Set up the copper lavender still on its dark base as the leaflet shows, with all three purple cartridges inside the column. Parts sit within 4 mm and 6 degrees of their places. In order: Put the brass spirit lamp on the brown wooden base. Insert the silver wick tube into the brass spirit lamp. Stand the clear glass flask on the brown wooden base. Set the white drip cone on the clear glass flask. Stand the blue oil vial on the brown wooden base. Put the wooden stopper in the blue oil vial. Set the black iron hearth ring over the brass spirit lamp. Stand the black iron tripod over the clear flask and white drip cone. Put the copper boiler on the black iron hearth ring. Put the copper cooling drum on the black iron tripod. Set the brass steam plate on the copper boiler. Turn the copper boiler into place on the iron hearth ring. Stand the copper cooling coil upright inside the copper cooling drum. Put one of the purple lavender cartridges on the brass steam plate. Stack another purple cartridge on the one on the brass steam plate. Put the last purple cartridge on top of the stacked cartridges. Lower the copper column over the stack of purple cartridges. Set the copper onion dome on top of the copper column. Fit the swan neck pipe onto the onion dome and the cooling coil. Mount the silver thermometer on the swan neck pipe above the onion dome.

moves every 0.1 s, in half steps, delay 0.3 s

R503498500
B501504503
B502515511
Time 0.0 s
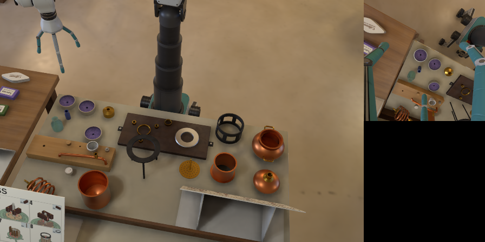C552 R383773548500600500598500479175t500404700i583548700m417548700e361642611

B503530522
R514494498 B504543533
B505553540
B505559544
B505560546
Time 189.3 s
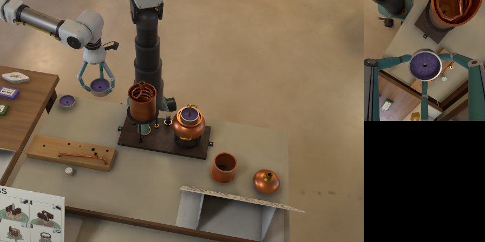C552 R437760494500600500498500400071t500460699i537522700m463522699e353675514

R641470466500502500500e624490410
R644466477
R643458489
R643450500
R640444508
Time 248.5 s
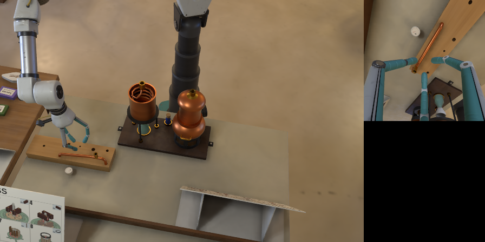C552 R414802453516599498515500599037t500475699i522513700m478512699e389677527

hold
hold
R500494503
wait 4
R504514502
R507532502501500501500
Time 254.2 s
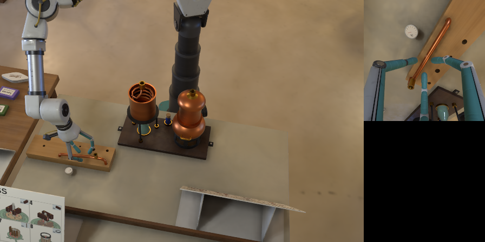C552 R417821452516599501516496599037t500475700i522513700m478513700e395689518

hold
Rt500506500i495497500m505497500
Rt500512500i490494500m510494500
Rt500502500i498499500m502499500
Rt500505498i494496498m506497498
Rt500505498i494496498m506496498
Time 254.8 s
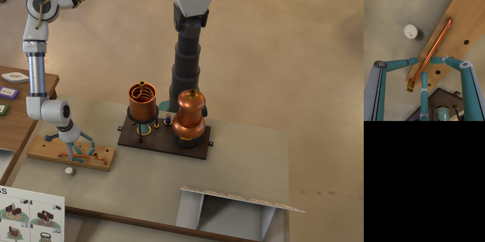C552 R417822452516599501516497599025t500482700i517510700m483510700e395689518

hold
hold
Rt500504500
R501492501i499498500m501498500
R501486501t500504499
R503480503
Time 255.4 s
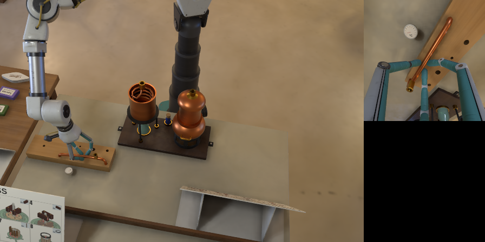C552 R417822452516599501516497599014t500485699i511507698m489507698e395689518

R503476503
R503478503
hold
R501490501i498498499m502498499
hold
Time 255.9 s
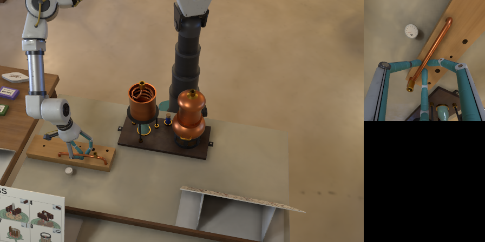C552 R417819452516599501516497599014t500486699i511507699m489507699e394688519

hold
hold
R503486503
R503474503
R503464503
R501460504
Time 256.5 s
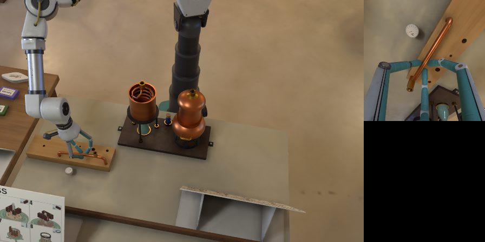C552 R417819452516599501516497599014t500486699i511508699m489508699e394687519

R503460503
R501458501
R503458503
R503454503
R507446504
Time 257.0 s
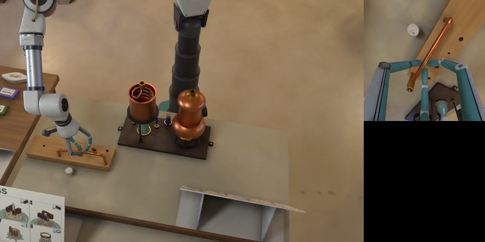C552 R417813452516599501516497599014t500486699i511508699m489508699e392683521

R513432507
R526416514
R540404522
R561394533
R578390542499498499500
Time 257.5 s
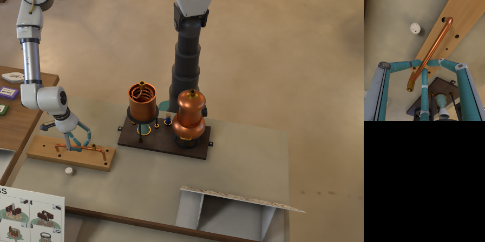C552 R418803453516599501516497599014t500486699i511508699m489508699e390678525

R592390548
R602394553499500499500
R607398556
R611404557500500500500
R613408559e494494514
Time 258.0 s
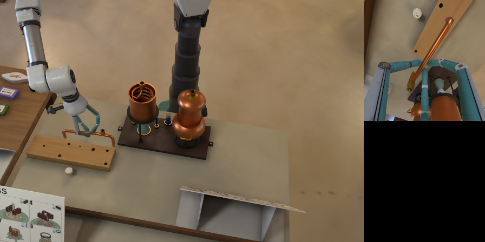C552 R430785458516599500516498599014t500486699i511508699m489508699e387671532

R617412560499500499500
R617414560499500499500
R618416562
R620418563
R620418563500500500500
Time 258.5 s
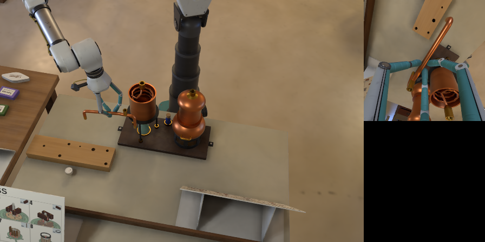C552 R453764470516599498516499599014t500486699i511508699m489508699e386668535

R618418562497500500500
R618420562
R617422560
R613424559
R603430554
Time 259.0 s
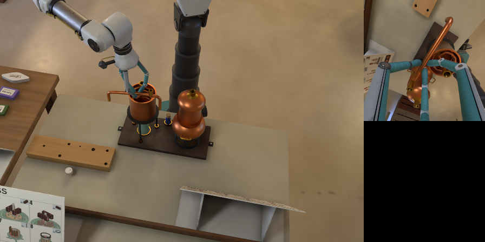C552 R477748481516599497516501599014t500486699i511508699m489508699e389672526

R589438548
R574450540499500499500e552506429
R558460533e543500446
R538474522
hold
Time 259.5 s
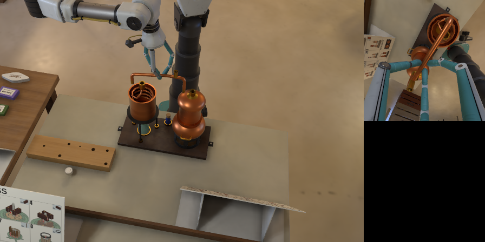C552 R496736490517599496516501599014t500486699i511508699m489508699e399678509

R507492507
hold
R503496503
hold
hold
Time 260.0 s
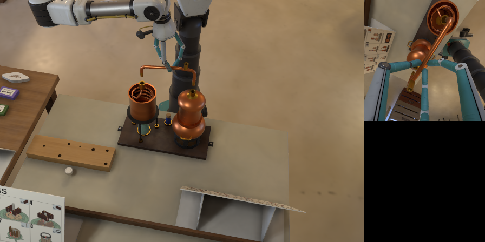C552 R503731494517598496516501599014t500486699i511508699m489508699e405678500

hold
hold
R503498503
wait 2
R503514503
R501528501499500501500
R500538503
R500538503
R501532504
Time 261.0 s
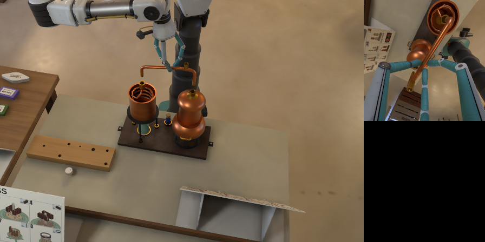C552 R503731494517598496516501599014t500486699i511508699m489508699e405678500

R503524503500498500500
R503518503
R503514503
R501516504
R501518504
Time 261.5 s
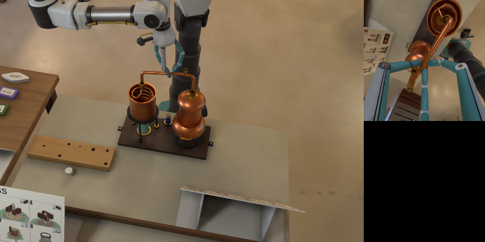C552 R503739494517598495516502599014t500486699i511508699m489508699e404680501

R501520504
R501520501
R501514501
hold
hold
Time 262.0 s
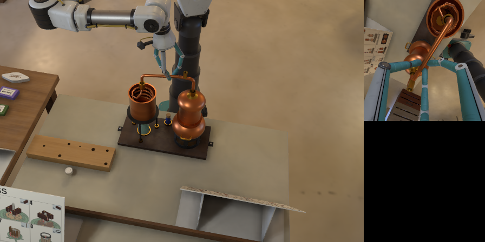C552 R503743494517598496515502599014t500486699i511508699m489508699e404681502

hold
Rt500502500i499498500m501499500
Rt500499500i501500500m499500500
hold
Rt500499500i502501500m498501500
Rt500498500i502501500m498501500
Rt500497500i503502500m497502500
Rt500493500i507504500m493504500
Rt500494500i507503501m493503501
Rt500496500i506502501m495502501
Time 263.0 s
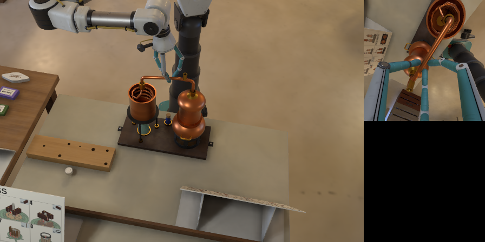C552 R503745494517598496515502599018t500484699i512509699m488509699e404682503

hold
R503490503t500499500m499500500
R503476503m499500500
R500454503499496501500t500494500i505503500m495503500
R496434498499490501500t500493500i506504500m493504500
